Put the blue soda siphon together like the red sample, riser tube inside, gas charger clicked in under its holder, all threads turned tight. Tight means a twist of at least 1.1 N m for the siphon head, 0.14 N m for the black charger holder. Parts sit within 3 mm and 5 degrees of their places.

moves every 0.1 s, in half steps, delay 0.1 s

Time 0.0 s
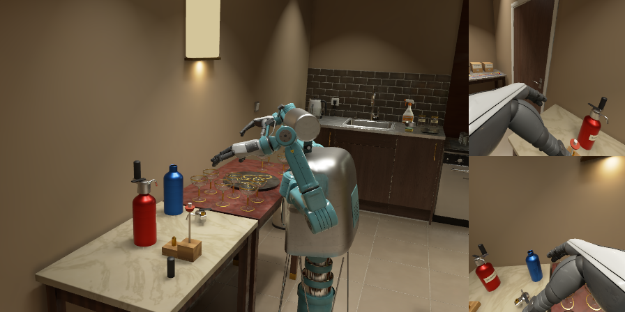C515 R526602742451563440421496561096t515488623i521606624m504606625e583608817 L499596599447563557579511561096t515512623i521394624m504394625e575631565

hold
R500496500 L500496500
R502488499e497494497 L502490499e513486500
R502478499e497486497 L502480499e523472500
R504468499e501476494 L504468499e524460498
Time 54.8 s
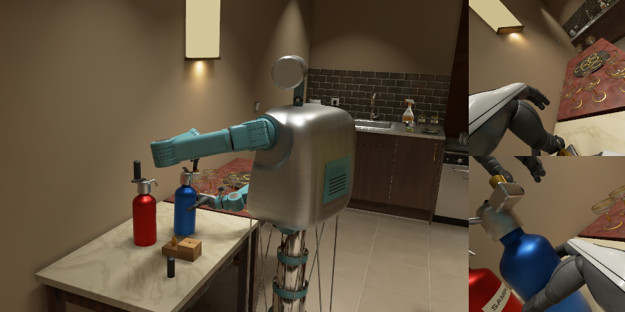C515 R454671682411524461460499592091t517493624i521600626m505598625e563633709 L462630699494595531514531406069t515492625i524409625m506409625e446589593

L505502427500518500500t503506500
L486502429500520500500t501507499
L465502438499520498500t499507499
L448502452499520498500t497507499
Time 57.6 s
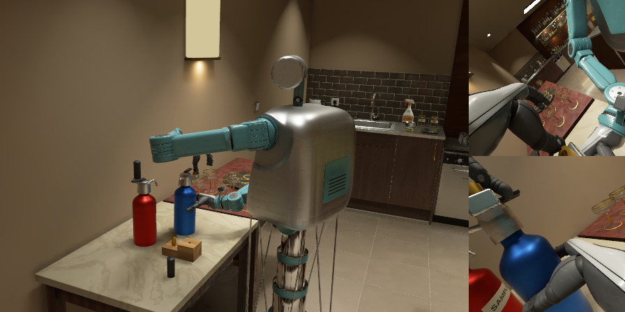C515 R453671682411524461460499592091t516493625i522600626m505598625e563633709 L472630690517595525442530424070t515493625i524409625m506409625e446585592

Rt500499500i500499500m500499500 L464502434499520498500t503505500
R506506501i500499500m500501500 L462492453500514500500t501506500
Rt499500500i499500500m500502500 L480478478t499506499
R507498502t499501500i500501500m500502500 L489468499497502503500t498506499
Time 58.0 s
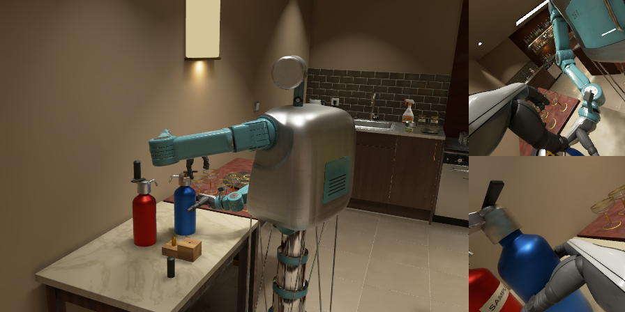C515 R454672682411524461460500592096t517489624i522601626m505600625e563633709 L467630678521595522434530431072t519496625i524409625m506409625e447585583

R513488507t500499500i500502499m500503500 L486464511492500509500t497505499
R515478509t500498499i500502499m500506500 L473476517486500514500t497503499
R507466505i500503499m499505500 L461492519479500519500t496501500
R499458498t499500500 L453506518476500522500t497499500
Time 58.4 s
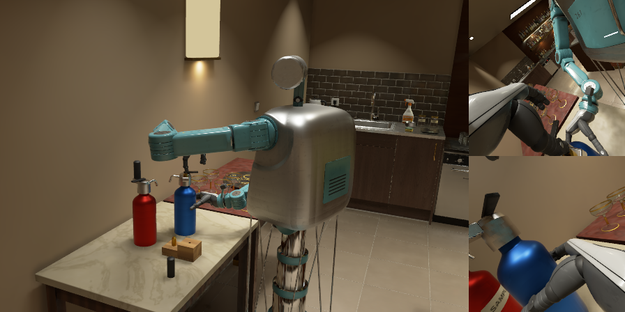C515 R456669683411524461460500592096t516488623i521601626m505605626e566633712 L462624680514598515432521430077t517500624i524409625m506409625e446581586

R495454497 L448512519476500524500t499498500
R495458497 L460508514481500521500t500498500e497476544
R496462498 L481504508
R496472498 L496500501
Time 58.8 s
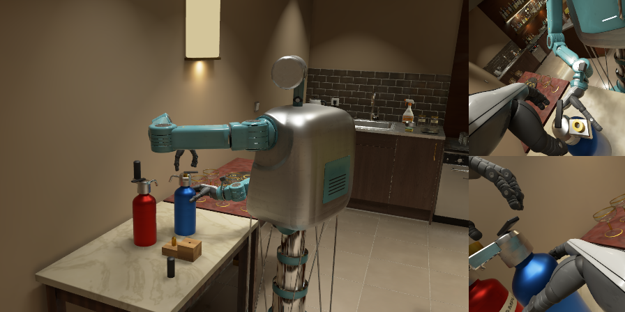C515 R455660683411524461460500592096t515488623i522605625m504606625e566632716 L453626682500600500430500428075t515499624i524409625m506409625e445577597

hold
R499496498
hold
hold
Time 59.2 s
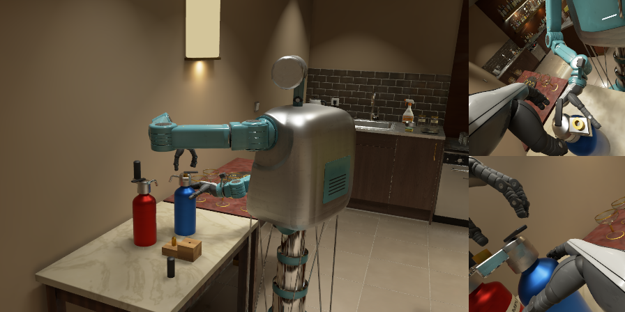C515 R455657683411524461460500592096t515488623i522605625m504606625e565631717 L453626682499600500430500428075t515499624i524409625m506409625e445576597

R495502497 L500516497500496500500
R488506494 L498534494500494500500
R484506493 L498548494500494500500
R485506494 L499550498
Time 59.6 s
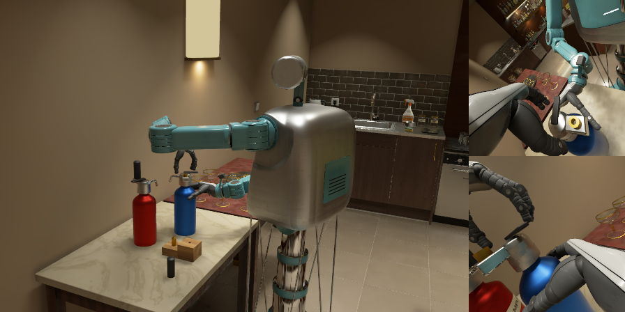C515 R454658682411524461460500592096t515488623i522605625m504606625e565631715 L453630682499600500432499426075t515499624i524409625m506409625e445577596

R485506494 L500546500
R485508494 L500540500
R489506496i499501500 L500524500
Rt499504501e492494499 L498510501
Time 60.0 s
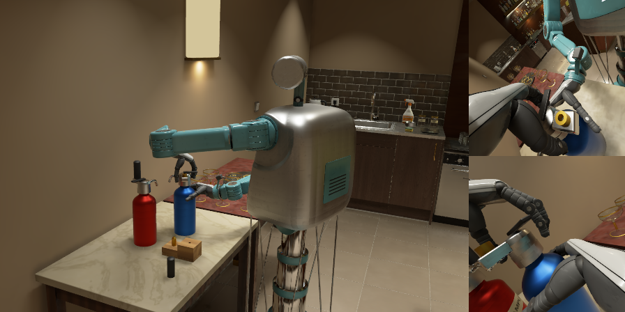C515 R451658680411524461460500592096t516485622i522607624m504606625e562631713 L453639681499600500433499426075t515499624i524409625m506409625e445582596

hold
Ri499495502m500497500 Lt500496500i500503500m500503500
Rt500502501m500495500 Lt500494500i500505500m500505500
Rt500501501 Lt500494500i500505500m500505500
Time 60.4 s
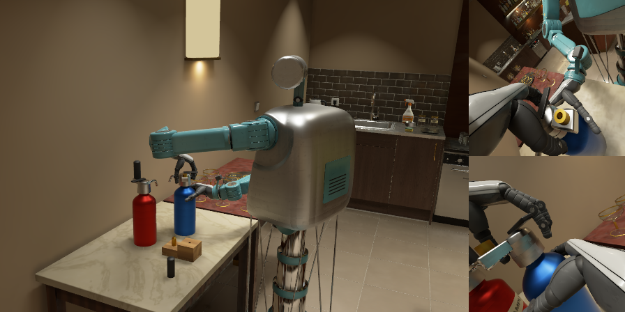C515 R451659680411524461460500592096t515486622i521606624m504605625e561630713 L453640681499600500433499426071t515497624i524410625m506410625e445582596

Ri500497501m500495500 Lt500494500i500505500m500505500
Ri500499500m500495500 Lt500494500i500505500m500505500
Rm500495500 Lt500495500i500505500m500505500
Rm500500499 Lt500496500i500505500m500505500
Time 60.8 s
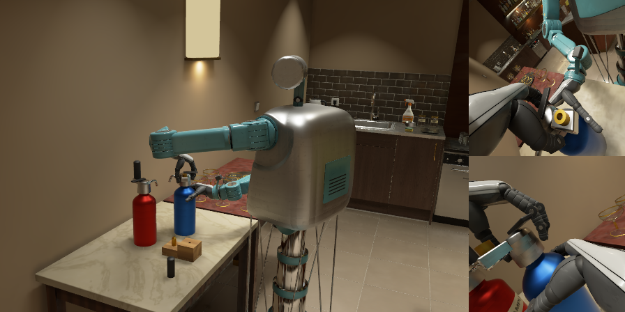C515 R451659680411524461460500592096t515483621i521605624m504599625e561630713 L453640681499600500433500426057t515489624i524417625m506417625e445582596

Rt500519505i500487503m500495500 Lt500496500i500505500m500505500
Rt500535506i499476504m500489500 Lt500501500i500505500m500505500
Rt501547504i499469504m500483500 Lt500501500i500505500m500505500
Rt500544503i499472503m500483500 Li500505500m500505500
